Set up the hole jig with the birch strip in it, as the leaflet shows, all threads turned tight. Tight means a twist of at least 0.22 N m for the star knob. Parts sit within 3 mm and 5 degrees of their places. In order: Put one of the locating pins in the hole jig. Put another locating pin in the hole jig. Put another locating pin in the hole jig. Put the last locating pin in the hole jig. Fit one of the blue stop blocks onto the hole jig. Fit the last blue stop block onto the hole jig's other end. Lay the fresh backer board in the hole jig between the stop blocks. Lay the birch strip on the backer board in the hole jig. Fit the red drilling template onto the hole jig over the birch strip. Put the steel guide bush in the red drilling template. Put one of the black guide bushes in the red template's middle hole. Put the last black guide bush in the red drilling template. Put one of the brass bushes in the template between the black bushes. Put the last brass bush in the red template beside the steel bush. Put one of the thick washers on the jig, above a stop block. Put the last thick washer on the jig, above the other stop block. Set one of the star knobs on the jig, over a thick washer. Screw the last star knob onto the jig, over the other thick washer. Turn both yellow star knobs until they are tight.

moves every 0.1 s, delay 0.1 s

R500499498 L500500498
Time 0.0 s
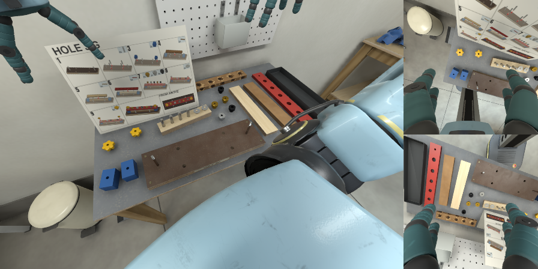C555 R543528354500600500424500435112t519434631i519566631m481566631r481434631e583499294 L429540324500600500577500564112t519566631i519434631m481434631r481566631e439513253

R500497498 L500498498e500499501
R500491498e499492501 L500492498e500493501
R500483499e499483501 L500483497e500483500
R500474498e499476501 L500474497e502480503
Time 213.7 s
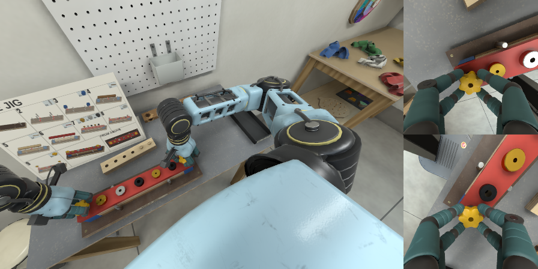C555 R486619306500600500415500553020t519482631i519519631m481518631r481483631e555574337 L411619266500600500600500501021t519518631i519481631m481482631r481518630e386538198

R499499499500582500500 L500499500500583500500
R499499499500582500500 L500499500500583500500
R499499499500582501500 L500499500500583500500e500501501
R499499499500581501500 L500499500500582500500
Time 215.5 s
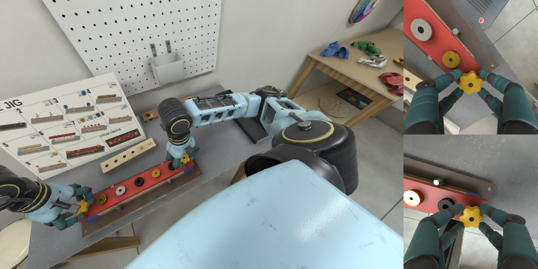C555 R485619306500600500570500571027t519480631i519523631m481522631r481480631e555580334 L411619266500600500478500403028t519522631i519477631m481479631r481521631e386538198

R501499499501431500500i500501499 L501500500500430500500t500501500i500499500m500498500r500502500e500497501
R501499499501422500500m500501500r500499500 L501499500500421500500
R501499500500419500500i500499500m500499500 L501499499500419500500
R501500500500418500500 L500499499500418500500e501498502
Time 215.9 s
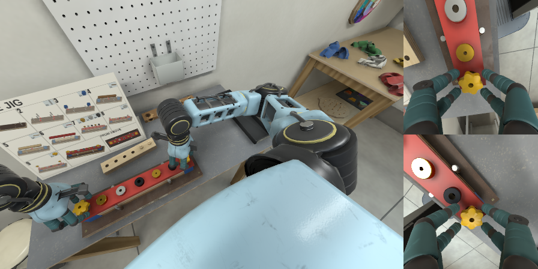C555 R485619306500600501515499599035t519475631i519525631m481526631r481475631e555578335 L411619266500600500539500408035t519525631i519474631m481475631r481525631e386538199

R501500500500418500500 L500500499500417500500
R501500499500418500500 L500500499501417501500
R501499499500419500500e500489504 L501499500501417501500e500498501
R501499499500419500500 L501499500500417501500
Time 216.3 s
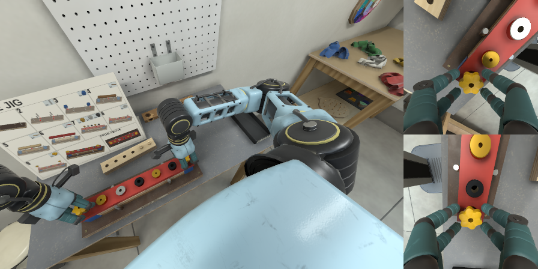C555 R485619306500600500433500574034t519475631i519525631m481525631r481475631e555575336 L411619266500600500596500473035t519525631i519474631m481475631r481525631e386538199

R501499500500418500500 L501499500500417500500
R500500499500418500500 L501500499500417500500e500498501
R500500500501418500500 L501500499501417500500
R500500499501418500500 L501499499501417500500
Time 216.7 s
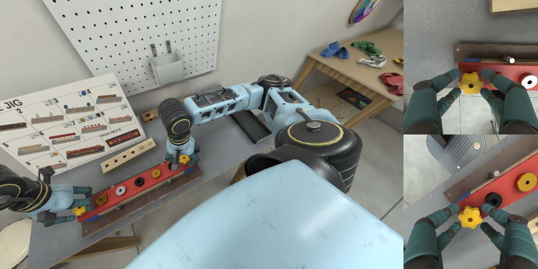C555 R485619306500600500400500496034t519475631i519525631m481525631r481475631e555572337 L411619266500600500581500558035t519525631i519474631m481475631r481525631e386538199

R501499499501418500500 L501499499500417500500e501496502
R501499499500418500500 L501499499500417500500
R501499500500418500500 L501500499500417500500
R501500500500418500500e499489503 L501500500500417500500
